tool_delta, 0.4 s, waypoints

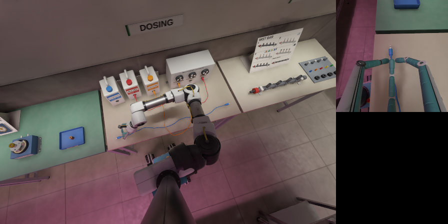R -332 1023 216, -54 83 -13, 19 27 94, 19, tips 0 -16 200, 15 9 199, 12 -7 186. Base. Camera 1079, 0 93 36, 100 0 0

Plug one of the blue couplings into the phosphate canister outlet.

R497497557504498494501t500500500i500500500m500501500 B500500500
